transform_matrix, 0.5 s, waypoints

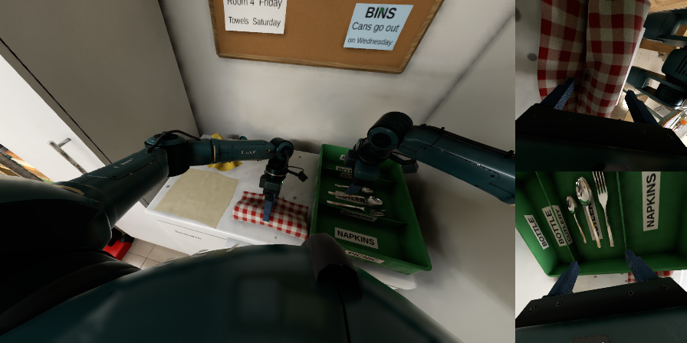R 518 -141 157, 21 -1 -98, -98 -2 -21, 83. L 398 78 45, -52 -2 -86, -86 -2 52, 92. Base. Camera 104 24 581, 62 20 -75, 31 -95 0
right matrix: 0.013 -0.977 0.212 0.518 -1.000 -0.016 -0.012 -0.141 0.015 -0.212 -0.977 0.157; gripper: 0.083
left matrix: 0.029 -0.856 -0.516 0.398 -1.000 -0.021 -0.022 0.078 0.008 0.516 -0.857 0.045; gripper: 0.092
base: 0.000 0.000 0.000

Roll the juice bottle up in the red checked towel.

right matrix: 0.013 -0.977 0.214 0.517 -1.000 -0.015 -0.011 -0.141 0.014 -0.214 -0.977 0.157
left matrix: 0.027 -0.982 -0.184 0.393 -1.000 -0.025 -0.013 0.078 0.008 0.185 -0.983 0.053; gripper: 0.096
